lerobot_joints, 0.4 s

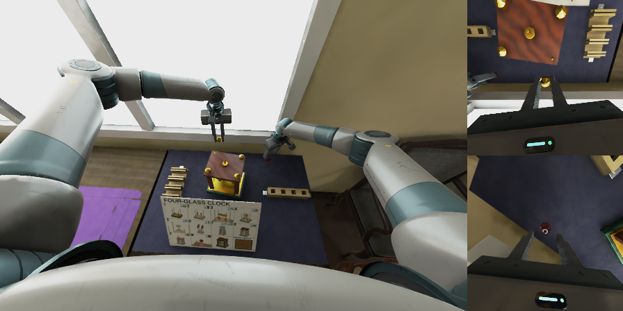R joints 66 24 -98 65 -105 57 13, 710 -179 855, 12 8 -99, -54 84 0, 60. L joints 89 24 -109 88 90 -71 73, 648 111 1044, 0 0 -100, -15 99 0, 24. Torso joints 916. Base. Camera 131 4 1631, 58 4 -81, 7 -100 0
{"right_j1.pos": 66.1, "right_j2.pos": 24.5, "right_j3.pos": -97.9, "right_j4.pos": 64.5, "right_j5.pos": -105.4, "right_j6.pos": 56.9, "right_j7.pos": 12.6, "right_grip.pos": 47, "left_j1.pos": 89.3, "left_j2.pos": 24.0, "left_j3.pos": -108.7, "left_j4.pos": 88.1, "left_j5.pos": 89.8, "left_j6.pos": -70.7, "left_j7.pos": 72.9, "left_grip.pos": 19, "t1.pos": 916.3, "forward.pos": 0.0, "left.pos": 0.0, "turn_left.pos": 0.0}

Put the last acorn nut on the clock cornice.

{"right_j1.pos": 65.7, "right_j2.pos": 24.2, "right_j3.pos": -97.9, "right_j4.pos": 63.9, "right_j5.pos": -105.4, "right_j6.pos": 56.5, "right_j7.pos": 12.3, "right_grip.pos": 47, "left_j1.pos": 89.7, "left_j2.pos": 28.2, "left_j3.pos": -109.5, "left_j4.pos": 95.0, "left_j5.pos": 88.2, "left_j6.pos": -70.3, "left_j7.pos": 116.4, "left_grip.pos": 1, "t1.pos": 920.4, "forward.pos": 0.1, "left.pos": 0.1, "turn_left.pos": 0.0}
